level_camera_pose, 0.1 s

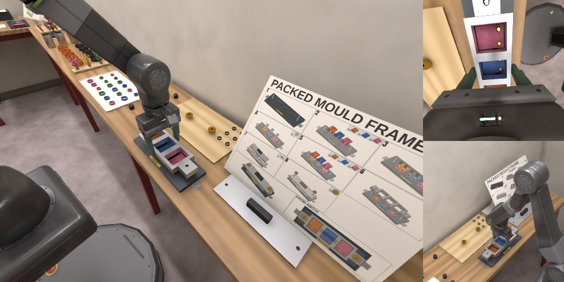R -138 421 420, 0 100 0, -74 0 -68, 78. Camera 482, 1 69 72, 100 -2 0
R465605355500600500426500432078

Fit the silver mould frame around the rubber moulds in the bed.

R466605355500600500426500432068
